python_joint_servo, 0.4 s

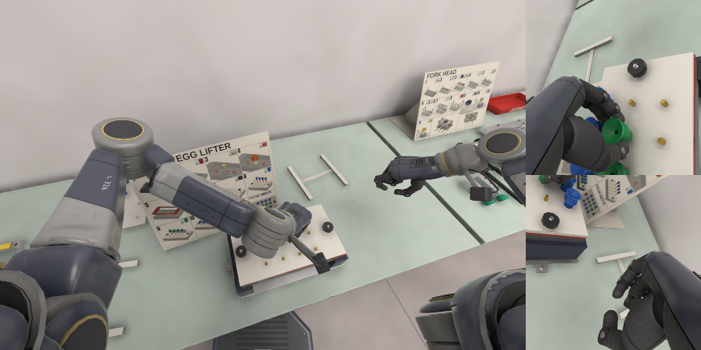R joints 85 75 -82 89 108 -79 -64, 421 -363 193, 1 0 -100, 42 91 1, 7, tips 17 30 107, 18 63 108, 7 43 74, -10 40 66, -21 39 59. L joints 5 83 -108 116 37 -71 85, 319 -90 140, 0 0 -100, -77 64 0, 20, tips 15 -28 125, 24 -63 125, 6 -64 125, -10 -43 56, -22 -42 51. Torso joints 669. Base. Head 0 52. Camera 108 -2 673, 61 0 -79, 0 -100 0
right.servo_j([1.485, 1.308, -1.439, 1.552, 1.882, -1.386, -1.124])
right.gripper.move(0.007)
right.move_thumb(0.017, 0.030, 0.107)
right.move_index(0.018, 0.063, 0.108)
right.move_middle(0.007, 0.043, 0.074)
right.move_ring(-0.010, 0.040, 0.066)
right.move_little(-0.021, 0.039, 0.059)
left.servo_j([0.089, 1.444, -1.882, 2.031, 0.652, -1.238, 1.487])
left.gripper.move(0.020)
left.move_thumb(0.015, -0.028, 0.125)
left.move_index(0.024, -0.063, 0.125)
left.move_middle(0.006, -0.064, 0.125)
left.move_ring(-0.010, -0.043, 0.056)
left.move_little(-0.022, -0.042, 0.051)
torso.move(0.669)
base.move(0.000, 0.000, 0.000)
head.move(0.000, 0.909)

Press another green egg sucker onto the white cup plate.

right.servo_j([1.482, 1.308, -1.439, 1.548, 1.882, -1.386, -1.125])
right.move_middle(0.007, 0.043, 0.073)
left.servo_j([0.089, 1.418, -1.907, 2.016, 0.618, -1.226, 1.492])
left.gripper.move(0.005)
left.move_thumb(0.016, -0.048, 0.119)
left.move_index(0.022, -0.052, 0.122)
left.move_middle(0.006, -0.055, 0.122)
left.move_ring(-0.011, -0.043, 0.055)
left.move_little(-0.021, -0.041, 0.052)
head.move(-0.001, 0.907)
